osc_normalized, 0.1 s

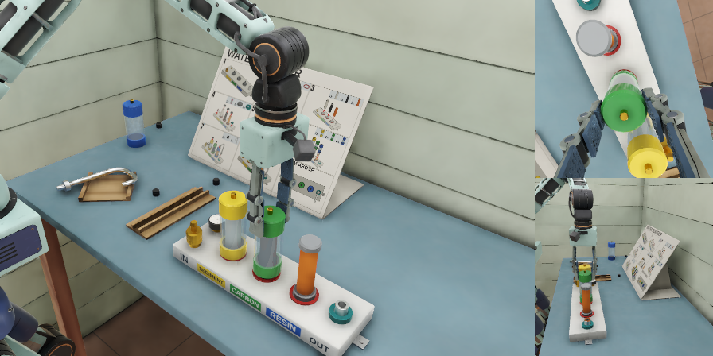R 354 -385 1001, 0 -1 -100, -99 11 0, 50. Base. Camera -163 -768 1471, 68 52 -52, 63 -78 4

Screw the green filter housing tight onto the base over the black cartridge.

[-0.002, -0.002, 0.003, 0.000, 0.000, -0.312, 0.41, 0.000, 0.000, 0.000]
